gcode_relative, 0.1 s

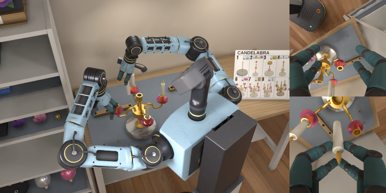R 514 11 349, 25 15 -96, -56 83 -2, 14, tips 19 -14 130, 19 16 131, -19 6 128, -19 -6 127. L 383 221 359, 6 -9 -99, 81 58 0, 65, tips 18 40 131, 19 -41 131, -19 -40 131, -19 40 131. Base. Camera -433 656 1285, 57 -47 -68, -65 -76 -3

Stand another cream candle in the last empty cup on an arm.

T1 G91 G1 X1.7 Y22.9 Z-2.1 A0.0 B-0.3 C4.2 S0.6
T2 G91 G1 X0.0 Y0.3 Z-0.1 A0.0 B0.0 C0.0 S65.5
